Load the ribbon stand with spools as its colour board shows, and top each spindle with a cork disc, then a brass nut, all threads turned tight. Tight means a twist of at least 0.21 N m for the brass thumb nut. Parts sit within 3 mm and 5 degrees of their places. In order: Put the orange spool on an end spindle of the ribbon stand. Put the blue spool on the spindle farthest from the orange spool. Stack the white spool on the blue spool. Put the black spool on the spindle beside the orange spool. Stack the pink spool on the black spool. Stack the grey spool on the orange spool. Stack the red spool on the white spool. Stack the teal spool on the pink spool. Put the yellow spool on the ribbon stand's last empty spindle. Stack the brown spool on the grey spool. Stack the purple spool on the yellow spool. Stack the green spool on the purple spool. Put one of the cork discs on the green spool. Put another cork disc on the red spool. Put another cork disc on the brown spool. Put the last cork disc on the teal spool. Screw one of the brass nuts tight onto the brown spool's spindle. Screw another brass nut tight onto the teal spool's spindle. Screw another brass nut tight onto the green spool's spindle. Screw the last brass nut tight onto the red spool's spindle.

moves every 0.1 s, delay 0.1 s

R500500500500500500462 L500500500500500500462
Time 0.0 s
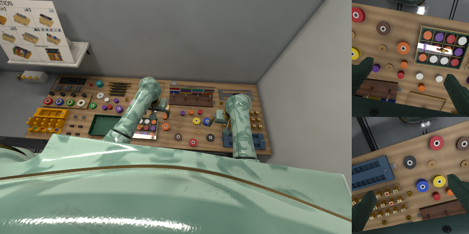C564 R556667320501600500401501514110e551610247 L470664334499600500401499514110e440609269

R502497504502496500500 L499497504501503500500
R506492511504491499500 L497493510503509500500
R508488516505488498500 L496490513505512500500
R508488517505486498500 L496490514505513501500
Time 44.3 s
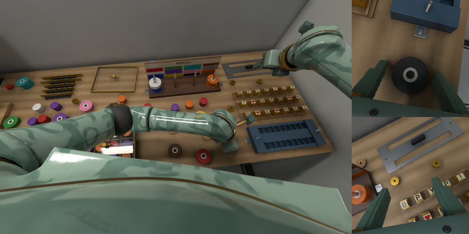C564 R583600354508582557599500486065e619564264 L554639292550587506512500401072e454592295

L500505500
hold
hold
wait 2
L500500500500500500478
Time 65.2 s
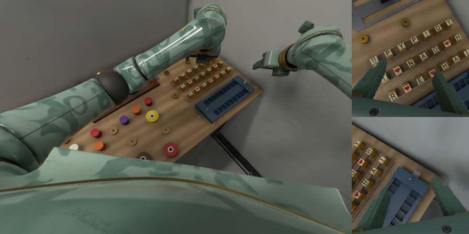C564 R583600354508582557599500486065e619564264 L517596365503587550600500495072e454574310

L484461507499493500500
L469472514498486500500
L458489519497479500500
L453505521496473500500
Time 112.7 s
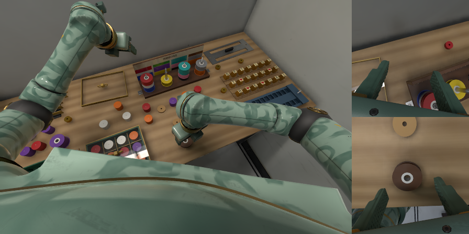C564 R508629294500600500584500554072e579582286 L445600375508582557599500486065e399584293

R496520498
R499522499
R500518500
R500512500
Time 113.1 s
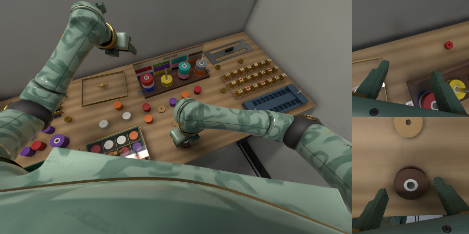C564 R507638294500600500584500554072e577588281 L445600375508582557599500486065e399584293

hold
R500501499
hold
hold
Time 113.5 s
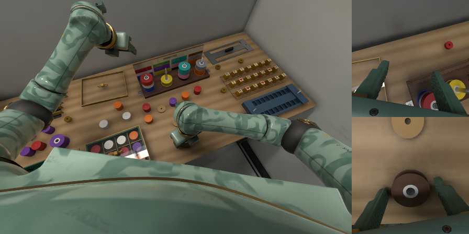C564 R507640294500600500584500554072e577588280 L445600375508582557599500486065e399584293

R500500500500500500478
hold
hold
hold
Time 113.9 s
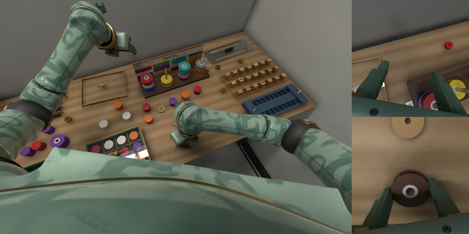C564 R507640294500600500584500554055e577588280 L445600375508582557599500486065e399584293

R500498499
R500491499500500500492
R502482501
R510474507500502500500e509486509
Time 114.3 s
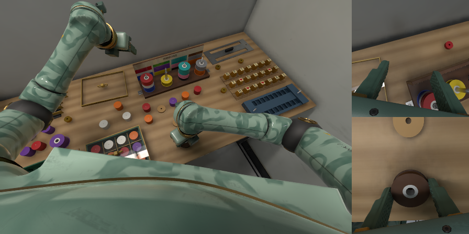C564 R507637294500600500584500554054e578586282 L445600375508582557599500486065e399584293

R520471514500504500500
R530475521500506500500
R537482526500509500500
R539486527499511500500
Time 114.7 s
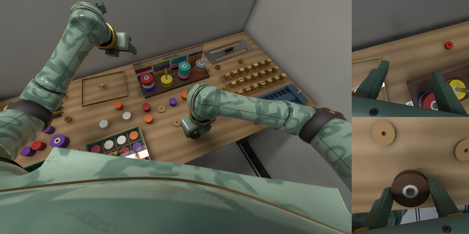C564 R519626302499600500589501545054e589578284 L445600375508582557599500486065e399584293

R540486528500512499500
R540486528500513499500
R540486528500514499500e523487492
R539487528500514500500
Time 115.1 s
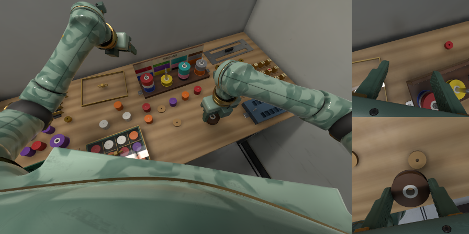C564 R534621313500600500596500530054e598572282 L445600375508582557599500486065e399584293

R540486528500514500500
R540485528500514499500
R539486527500514499500
R539486528501513499500
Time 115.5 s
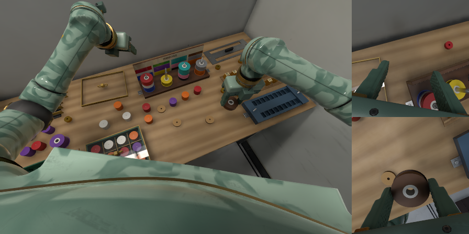C564 R554614326500600499600500506054e607565279 L445600375508582557599500486065e399584293

R540486528501512500500
R539486527500510500500
R536487525500509499500
R527490520501506499500
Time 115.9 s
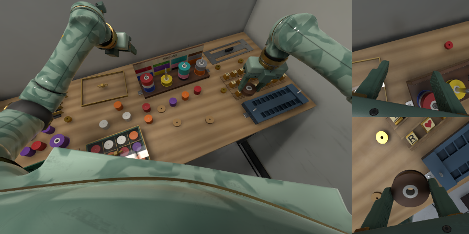C564 R569608337499600499600501491054e610561278 L445600375508582557599500486065e399584293

R519493513501504500500
R510496506
hold
hold
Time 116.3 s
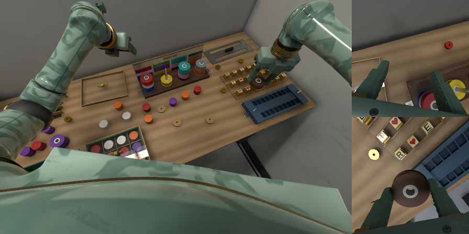C564 R576606342499600500599501486054e611558279 L445600375508582557599500486065e399584293

hold
hold
B500500501
B501497508
B502492520
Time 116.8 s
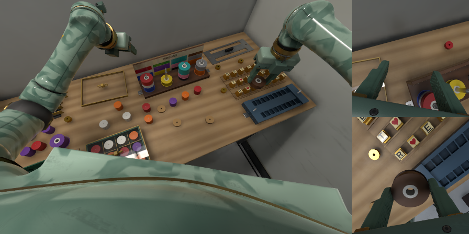C564 R576606342499600500599500486054e611558279 L445600375508582557599500486065e399584293

B504487534
B506482547
B507478558
B508476567
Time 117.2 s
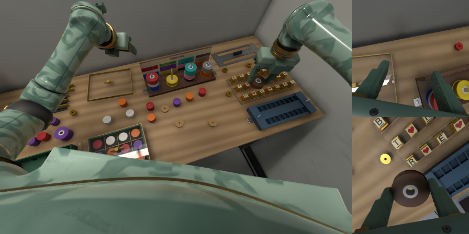C564 R576606342500600500599500486054e611558282 L445600375508582557599500486065e399584290

B509474571
B510473572
B510473571
B509476566
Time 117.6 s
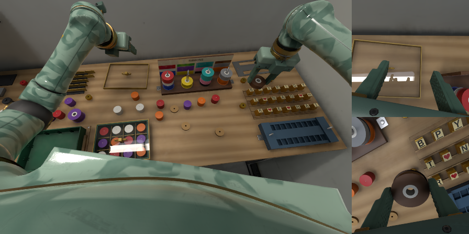C564 R576606342500600500599500486054e611558282 L445600375508582557599500486065e398584290

B507478559
B506482549
B504487536
B503492522
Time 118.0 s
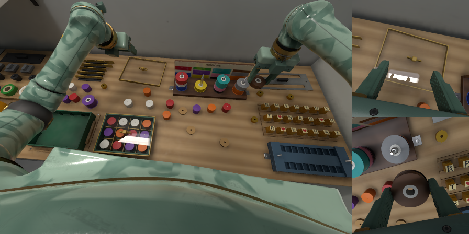C564 R576606342500600500599500486054e611558280 L445600375508582557599500486065e398584292

B501496509
hold
hold
hold
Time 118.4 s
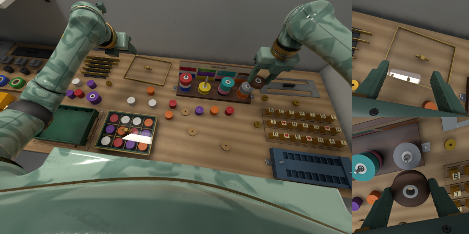C564 R576606342500600500599500486054e611558279 L445600375508582557599500486065e399584293

hold
R501503510
R503507520
R502507521
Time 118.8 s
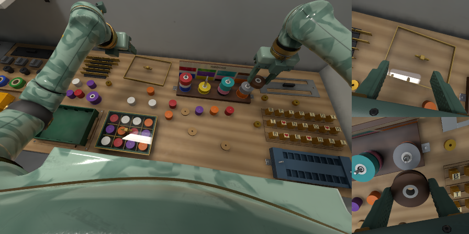C564 R576607345499600500599501486054e608559282 L445600375508582557599500486065e399584293

R502507517
R501510510
R500515503
R500523500
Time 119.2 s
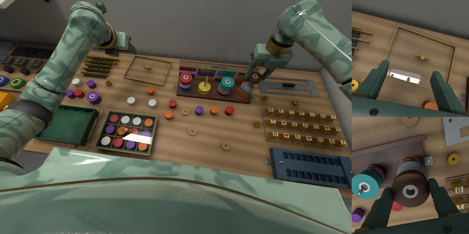C564 R577611351499600500599501486054e604561284 L445600375508582557599500486065e399584293

R500528499
R500522499
R500512499
R500504500
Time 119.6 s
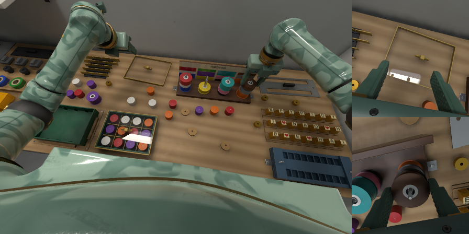C564 R577621351500600500599500486054e602566283 L445600375508582557599500486065e399584293

hold
hold
R500501500500500500511
hold
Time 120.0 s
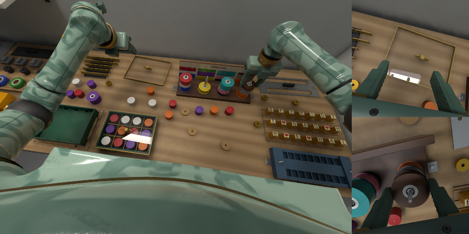C564 R577622351500600500599500486054e602566283 L445600375508582557599500486065e399584293

R500500500 L500499500
hold
R500497499 L499500498
R500490499 L492504494
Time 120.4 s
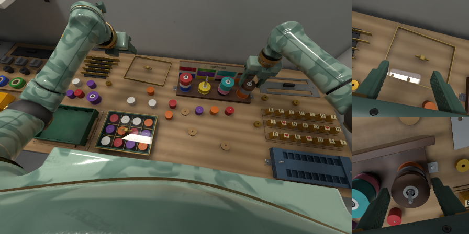C564 R577622351500600500599500486065e602566283 L445600375508582557599500486065e399584293

R500482498500501500500 L484510489499499500500
R502477490500507500500 L473516481499497500500
R504476481500515500500 L464521474498496500500
R506484476499522500500 L460524471497495500500
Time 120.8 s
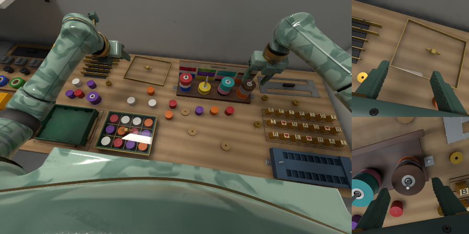C564 R578613347500600501597500475065e608562280 L434607367506583556600500490065e389584282

R506493474499527500500 L459525471497494500500e471495462
R506498475499530500500 L459526471497494501500e474493462
R506498476499530500500 L459525471497494501500e474488463
R506498477499530500500 L459524472497495500500e476484464
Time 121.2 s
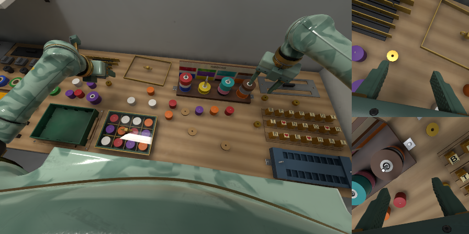C564 R581611336500600501578500437065e616559273 L416618354501585552600500499065e376580266

R505498478499530500500 L461523473498496500500e479483466
R505498479499530500500 L469518478499497500500
R505498479499529500500 L479513485499498500500
R505498479499529500500 L490506493
